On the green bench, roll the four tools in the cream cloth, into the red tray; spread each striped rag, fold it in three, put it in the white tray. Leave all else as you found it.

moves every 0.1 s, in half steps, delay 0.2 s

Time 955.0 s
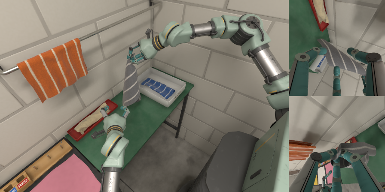C545 R483600412422559521558581486000t500491647i503504646m494503648e600565403 L464641363482536592422438509060t500538647i533481647m467480646e481642242

R526492480498486495500 L521520502511512479500
R526492480498488495500 L520518504511510479500
R526492480498488495500e508500506 L521518507511510479500
R526492480499486493500 L519516510511510479500
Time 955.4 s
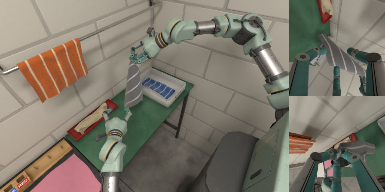C545 R487599409423562514562578490000t500491647i503504646m494503648e604565405 L468645364494531595415449511060t500538647i533481647m467480646e482645241

R524494480499486493500 L518516510511512479500
R523494481498488495500 L517516511509512478500
R522496483498490495500 L515512511508510482500
R519496486500492496500 L513508510506508485500
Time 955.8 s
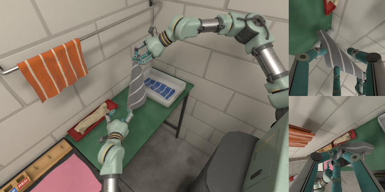C545 R491598406425565508565576494000t500491647i503504646m494503648e606565406 L470648365503526597410458514060t500538647i533481647m467480646e484648241

R515496489500492496500 L510506507507504490500
R510496491 L507502503505502493500
hold
hold
